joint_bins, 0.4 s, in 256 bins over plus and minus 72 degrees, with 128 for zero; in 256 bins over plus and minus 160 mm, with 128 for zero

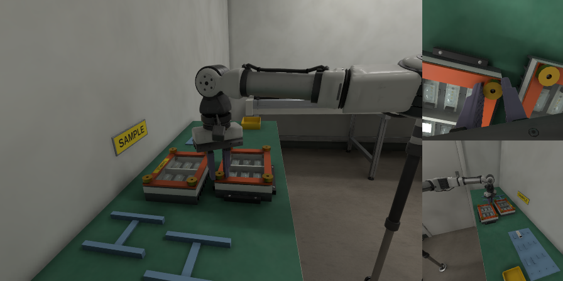R joints -44 79 83 73 -76 -94 -132, 853 89 69, 0 2 -100, 97 24 1, 24. Torso joints 682. Base. Camera 865 578 346, 0 -93 -36, -100 2 -6

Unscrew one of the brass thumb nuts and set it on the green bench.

128 128 128 127 128 127 128 92 128 128 128 128
